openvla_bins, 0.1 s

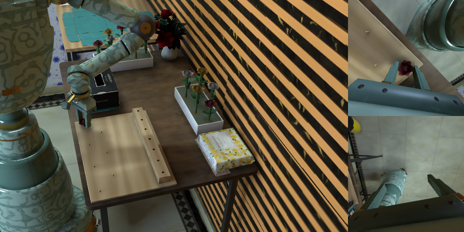R -660 108 1040, -4 78 62, -83 32 -45, 110. L -348 21 1576, -5 77 63, -76 -44 48, 37. Base. Camera 1040, 4 -78 -62

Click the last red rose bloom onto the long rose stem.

128 128 128 128 128 128 255 128 128 128 128 128 128 63 128 128 128
